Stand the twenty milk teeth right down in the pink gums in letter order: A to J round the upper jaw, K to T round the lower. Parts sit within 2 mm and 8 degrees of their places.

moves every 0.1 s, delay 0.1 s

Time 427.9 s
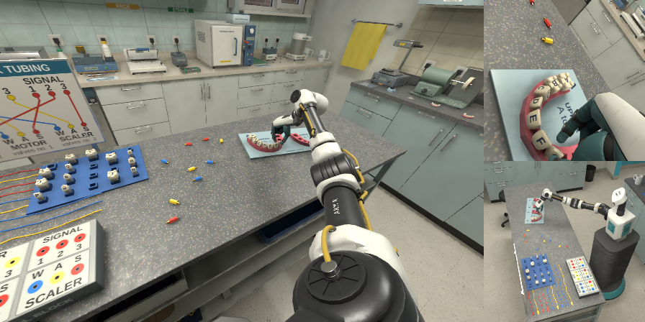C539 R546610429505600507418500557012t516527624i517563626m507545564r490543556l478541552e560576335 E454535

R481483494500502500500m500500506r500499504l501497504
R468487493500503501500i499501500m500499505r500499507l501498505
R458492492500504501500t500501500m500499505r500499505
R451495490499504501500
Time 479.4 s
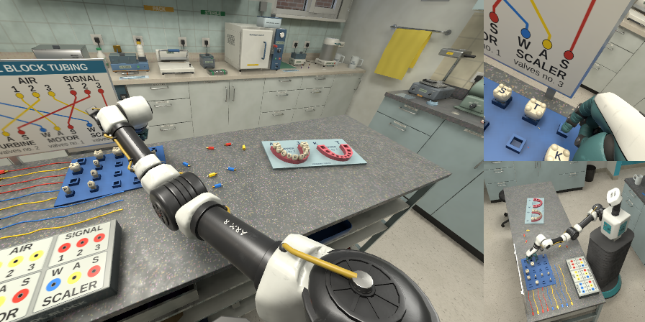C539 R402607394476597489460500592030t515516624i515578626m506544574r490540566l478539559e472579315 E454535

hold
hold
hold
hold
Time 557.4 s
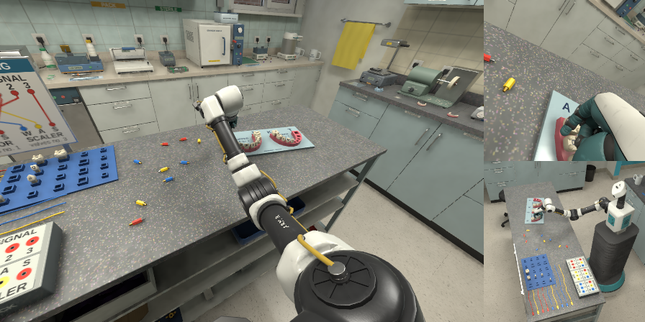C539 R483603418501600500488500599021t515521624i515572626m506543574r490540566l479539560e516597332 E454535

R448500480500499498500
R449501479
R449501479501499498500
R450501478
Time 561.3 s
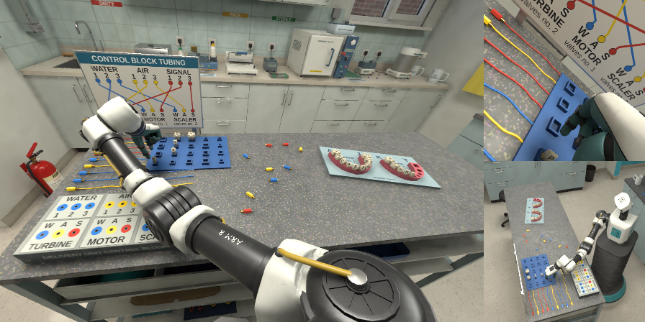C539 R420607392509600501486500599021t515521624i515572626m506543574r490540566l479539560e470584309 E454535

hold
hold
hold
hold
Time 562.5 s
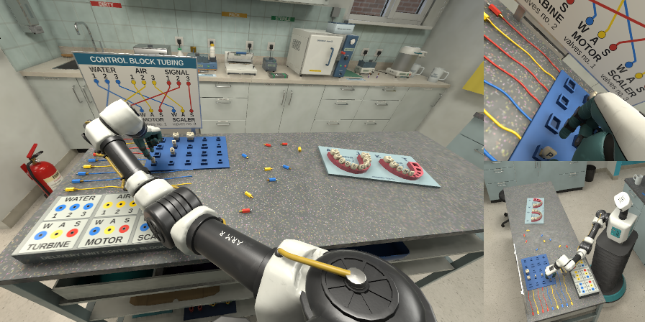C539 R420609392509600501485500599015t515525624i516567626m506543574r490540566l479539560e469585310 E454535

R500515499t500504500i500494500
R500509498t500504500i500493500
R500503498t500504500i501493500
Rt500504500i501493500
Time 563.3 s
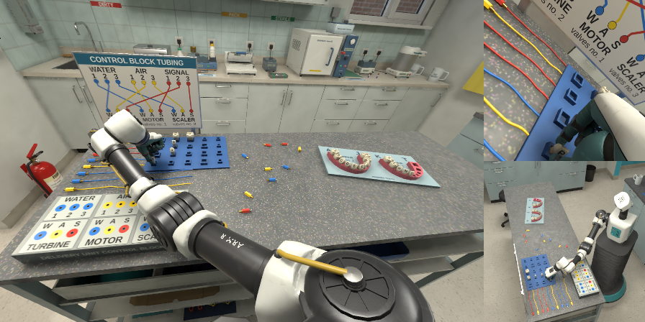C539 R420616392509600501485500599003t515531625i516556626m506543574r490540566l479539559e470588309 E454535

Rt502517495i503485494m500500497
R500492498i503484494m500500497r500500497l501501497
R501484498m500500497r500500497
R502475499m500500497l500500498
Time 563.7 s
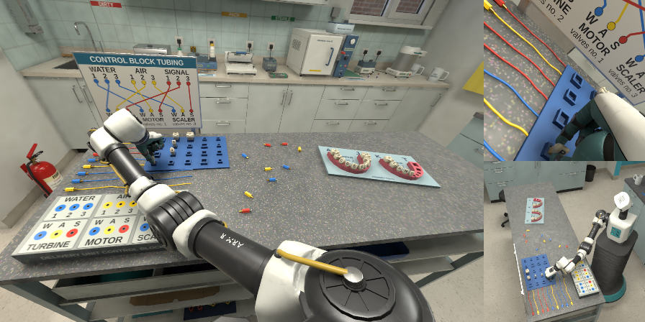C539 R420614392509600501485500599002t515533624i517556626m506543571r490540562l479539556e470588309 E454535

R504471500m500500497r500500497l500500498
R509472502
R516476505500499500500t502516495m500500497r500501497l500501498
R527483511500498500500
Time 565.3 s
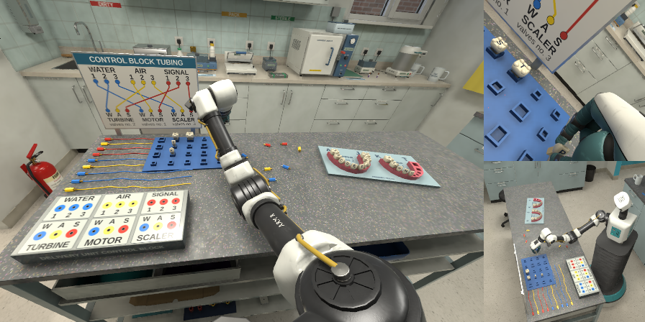C539 R483598417509600503470500595003t515532624i517556626m506545563r490543556l478542551e510595332 E454535

R552499513500497500500
R552499512500496500500
R553499512500496500500
R553499511500496501500
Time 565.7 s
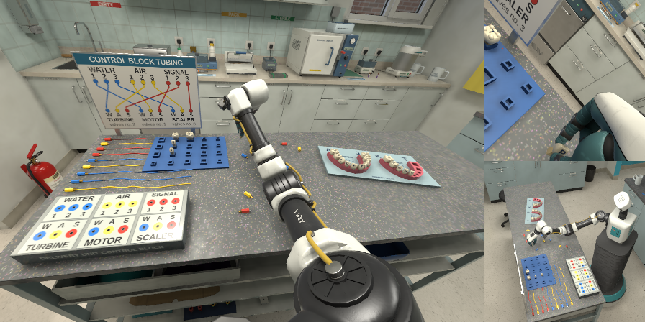C539 R506599424509600503465500593003t515532624i517556626m506545563r490543556l478542551e532592336 E454535

R553499510500497501500t503516495
R553500509501497500500
R553501508501496500500
R553500508500496500500
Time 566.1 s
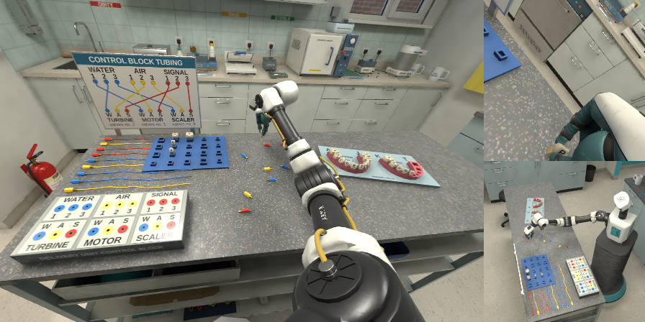C539 R529600429508600503460500591003t516532624i517556626m506545563r490543556l478542551e553585335 E454535

R552500507500497500500
R549501506500497500500
R543500505501497500500
R534500504501497500500
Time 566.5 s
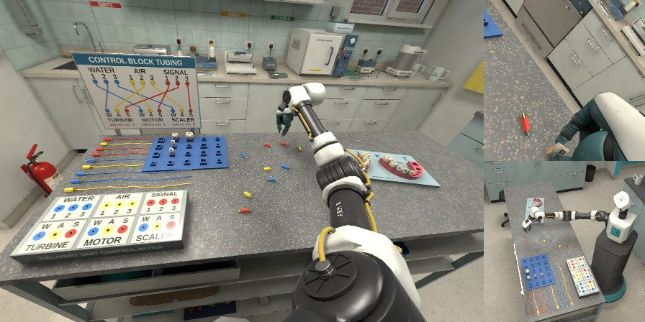C539 R551601433508600503455501589003t516532624i517556626m506545563r490543556l478542551e564577333 E454535

R526499502
R517499500
R510499498
R504499497
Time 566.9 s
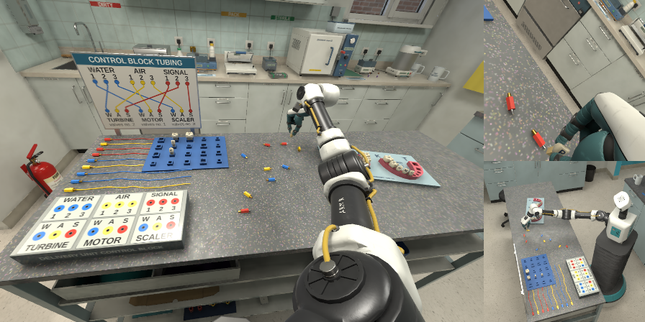C539 R561601434507600504453500588003t516532624i517556626m506545563r490543556l478542551e564573334 E454535

hold
R500498497500499500500
hold
R499498497
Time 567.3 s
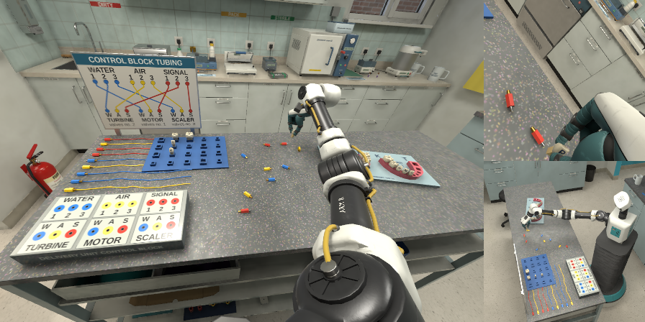C539 R561602435507600504452500588003t516532624i517556626m506545563r490543556l478542551e564573335 E454535

hold
B497497494
B492492484
B487486473
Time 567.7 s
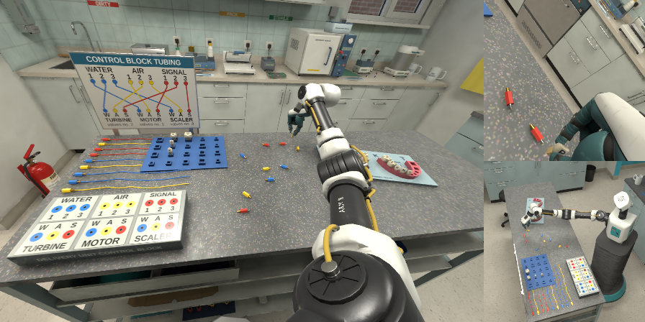C539 R562601435508600504452500588003t516532624i517556626m506545563r490543556l478542551e564573335 E454535

B481482463
B476478455
B474475449
B473473446
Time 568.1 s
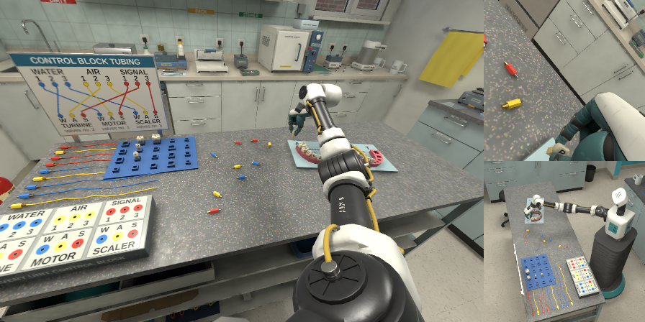C539 R562602434507600504452500588003t516532624i517556626m506545563r490543556l478542551e564572335 E454535

B471472444
B472474446
B474476450
B477478456
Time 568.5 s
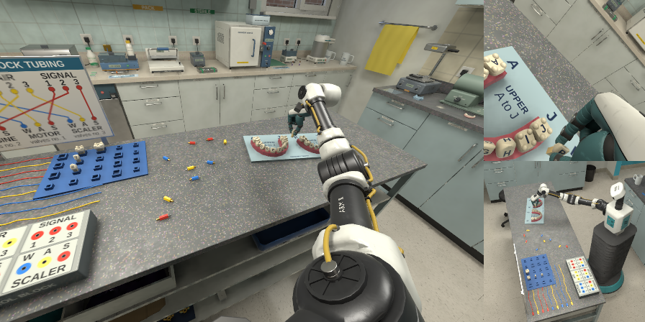C539 R561602434507600504452500588003t516532624i517556626m506545563r490543556l478542551e559573335 E454535

Rt504516495 B482482464
B488487474
B493493486
hold
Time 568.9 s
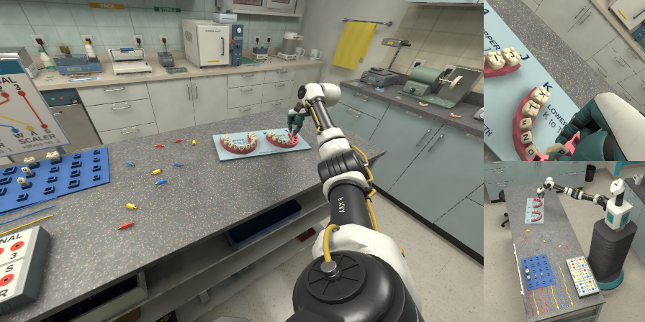C539 R561601435507600504452500588003t517532624i517556626m506545563r490543556l478542551e561573335 E454535

hold
hold
hold
Rt501516495
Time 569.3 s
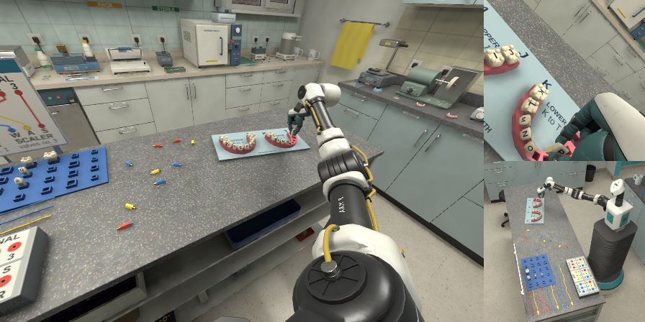C539 R561601435508600504452500588003t518532624i517556626m506545563r490543556l478542551e564573335 E454535

hold
hold
hold
R499507496
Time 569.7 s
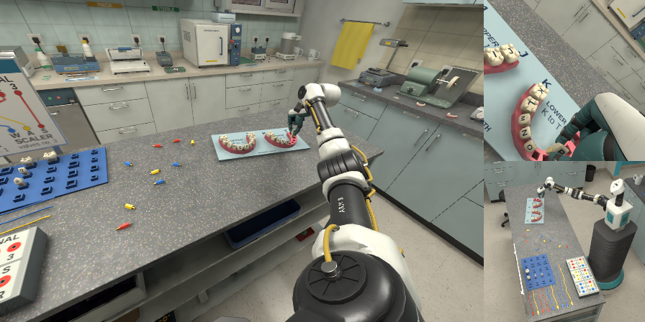C539 R561602435507600504452500588003t517532624i517556626m506545563r490543556l478542551e563573335 E454535

R500515496
R501513496
R500506497
R499501497
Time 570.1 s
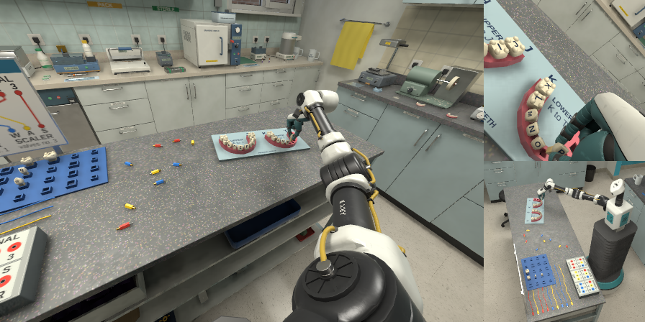C539 R561607434508600504452500588003t517532624i517556626m506545563r490543556l478542551e566574333 E454535

hold
hold
hold
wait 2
R500498495
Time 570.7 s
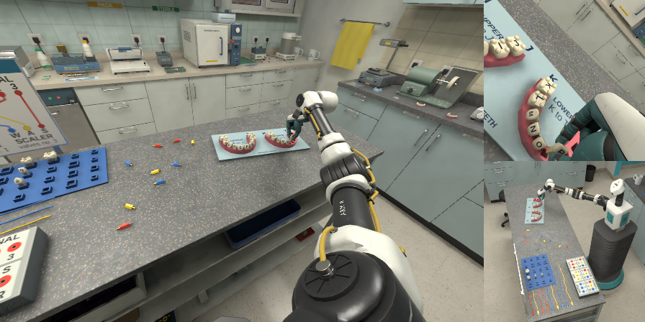C539 R561608434508600504452500588003t517532624i517556626m506545563r490543556l478542551e566574333 E454535

Rt500516495
R500497496
hold
hold
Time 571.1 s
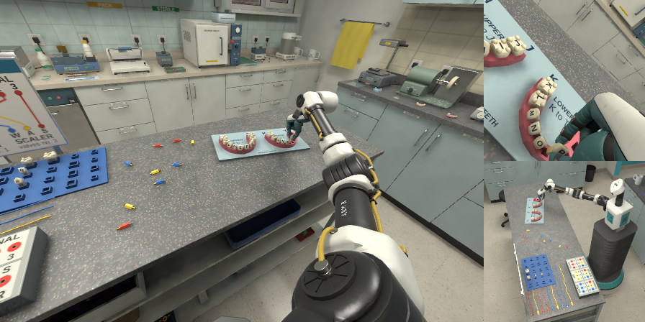C539 R561607434508600504452500588003t516532624i517556626m506545563r490543556l478542551e567574333 E454535

R500499497
R500501498
R500502498
R499503498
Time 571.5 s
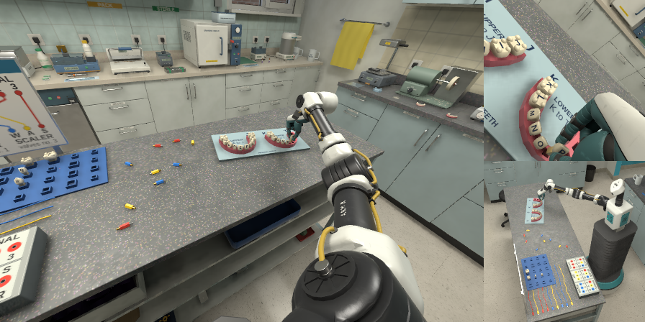C539 R561608434507600504452500588002t516533624i517556626m506545563r490543556l478542551e566575333 E454535

R500504497
R500504497
R501503497
R500503497
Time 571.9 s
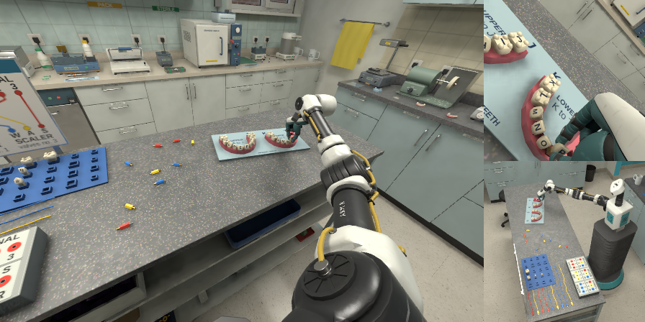C539 R561611434507600504452500588002t516533624i517556626m506545563r490543556l478542551e566575333 E454535

R499504497
R499504497
R500504497
R500504497
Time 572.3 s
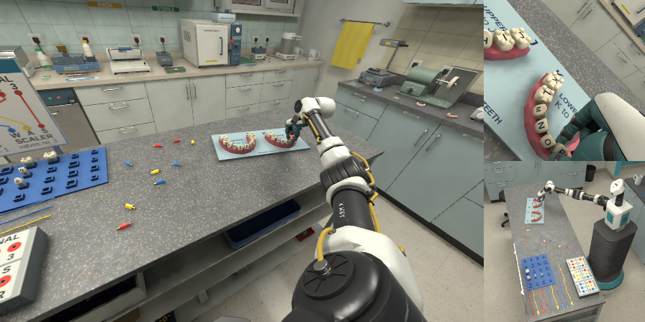C539 R561613434508600504452500588002t516533624i517556626m506545563r490543556l478542551e566576332 E454535

R500503496
R500501496
hold
hold
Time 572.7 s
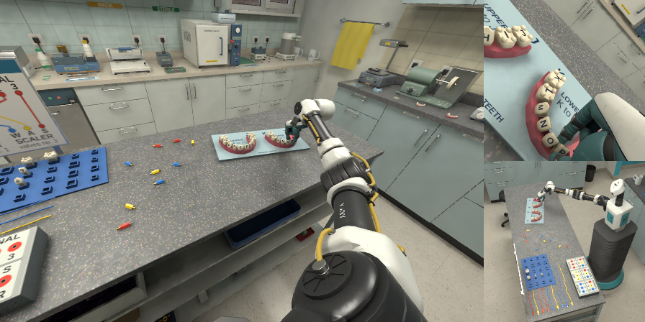C539 R561614434507600504452500588002t516533624i517556626m506545563r490543556l478542551e567577332 E454535

R500498497
hold
hold
hold
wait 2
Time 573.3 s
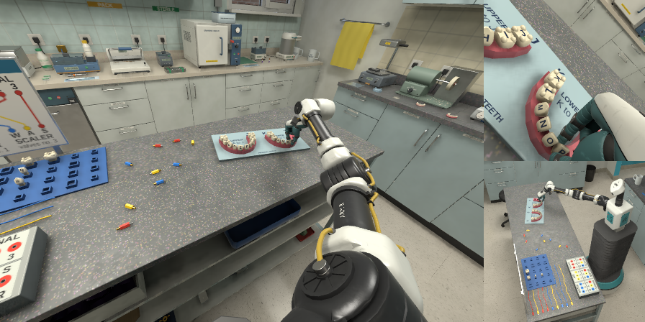C539 R561614434507600504452500588002t516533624i517556626m506545563r490543556l478542551e567576332 E454535

Rt501508498i501492497
R499497497t500501500i500499500
R500495497t500498500i500502500
R499491497t500496500i500504500
R499485497t500490500i499513499m500500502r500499502l500499501
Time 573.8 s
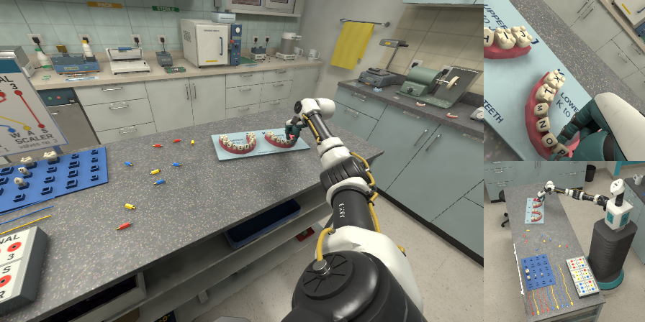C539 R561613434507600504452500588006t516530625i517558626m506545563r490543556l478542551e566576332 E454535

R496480496t500486500i499517499m500500504r500496503l501497503
R489479494500501501500t500492500i499512500m500499504r500499505l501498505
R481482492t499498500i499505500m500498508r500499504
R470486491499502502500m500499507r500502505l500500502
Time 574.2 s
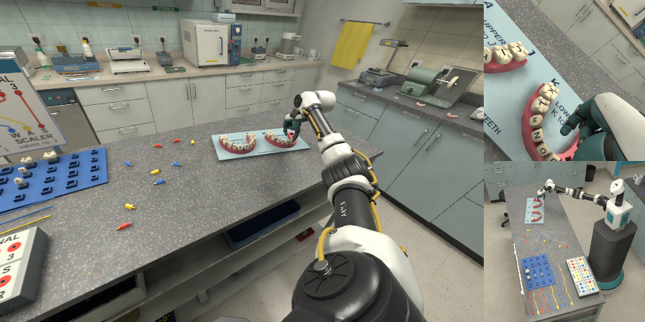C539 R558606433507600504453500588024t515519625i516573626m506544567r490541560l479539554e567575333 E454535

R460491489498502503500t500502500m500500506r500499505l500501503
R452494488498502503500
R449496487499502503500r500499503
R448496487499502504500l500500501
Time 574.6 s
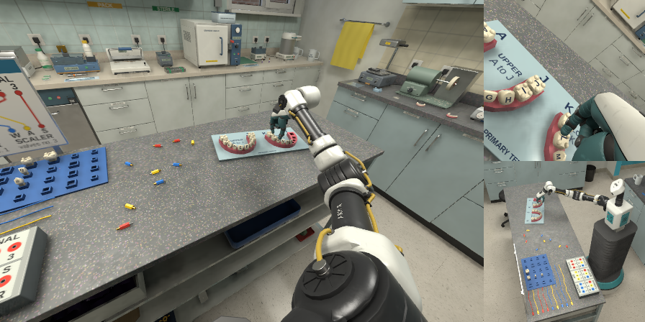C539 R539603430503600501455500589022t515521625i515573626m506543574r490540565l478540558e565578332 E454535

R448497487498502504500
R448497487498502503500l500499501
R448497487499502503500
R448497487499502503500
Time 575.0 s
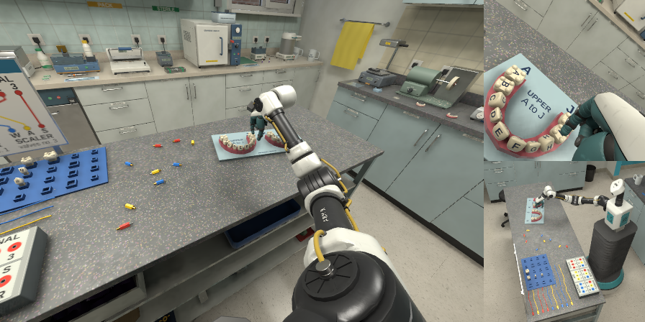C539 R514603424498600499459500591022t515521625i515573626m506543574r490540566l478539559e551589334 E454535

R448498487498502503500l501500501
R448499487498502504500
R448499488499502504500
R448499488499503503500
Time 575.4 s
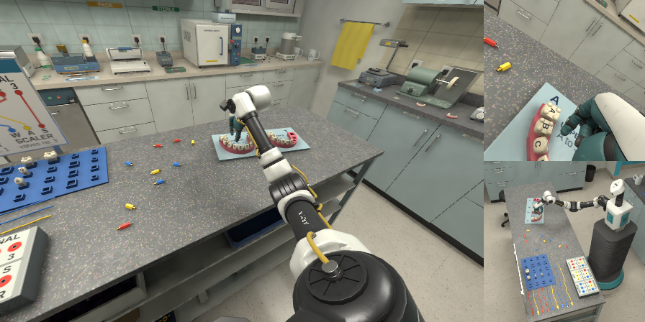C539 R491603419492600497462500592022t515521625i515573626m506543574r490540566l479539560e531595334 E454535

R449499487499503503500
R448500487499502503500
R449500488499502503500
R448500488499502504500
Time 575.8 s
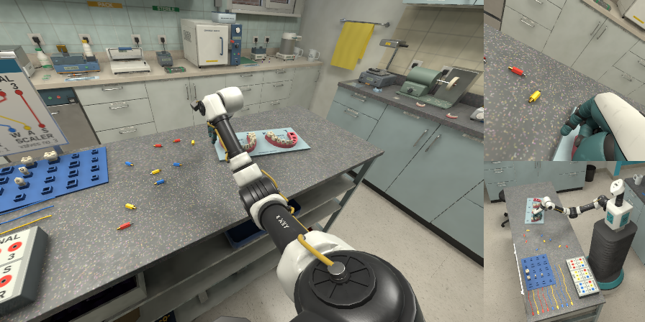C539 R471603415488599495465500594022t515521625i515573626m506543574r490540566l479539560e516597332 E454535

R448500487499502504500
R448501487499502503500
R448501487499502503500
R448501487499502504500
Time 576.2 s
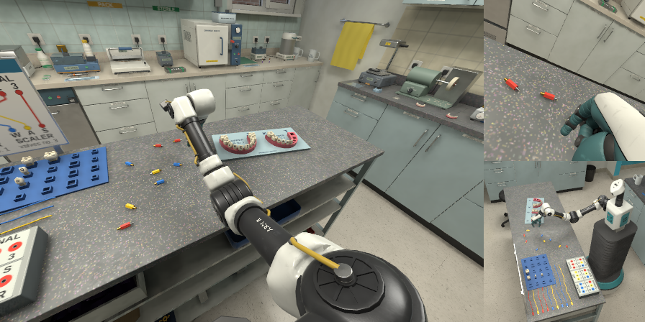C539 R448604410483598494468501595022t515521625i515573626m506543574r490540566l479539560e498595327 E454535

R449502488500503504500
R452502488500503503500
R457501489500502503500
R467500491500501503500
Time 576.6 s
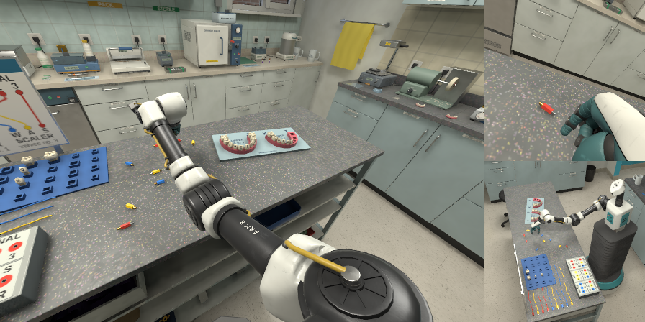C539 R424606405477597493472500596022t515521625i515573626m506543574r490540566l479539560e482588321 E454535

R476500493500501502500
R484500495
R490499497500500501500
hold
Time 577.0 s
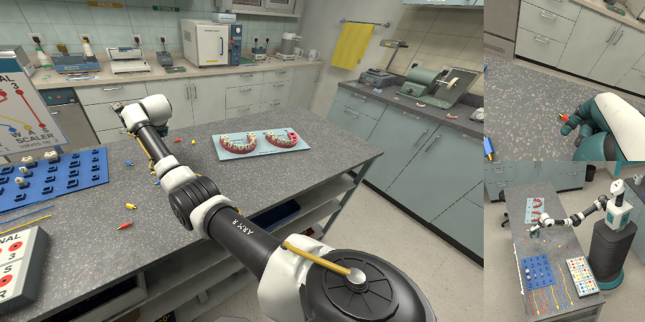C539 R416606403475597493472500596022t515521625i515573626m506543574r490540566l479539560e478585319 E454535

R500498498
hold
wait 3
R500498499
R500498500
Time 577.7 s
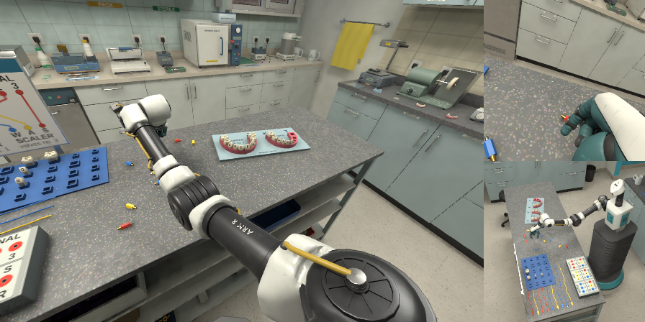C539 R416606403475597493472500596022t515521625i515573626m506543574r490540566l479539560e477585319 E454535

hold
hold
hold
B502502502
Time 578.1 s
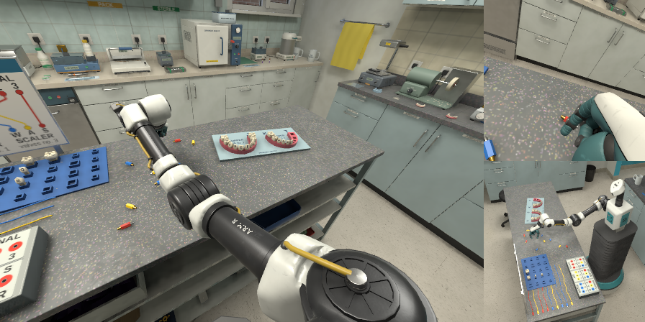C539 R416606403475597493472500596022t515521625i515573626m506543574r490540566l479539560e477584319 E454535

B508508508
R499499498 B517516517
B525524525
B532531532
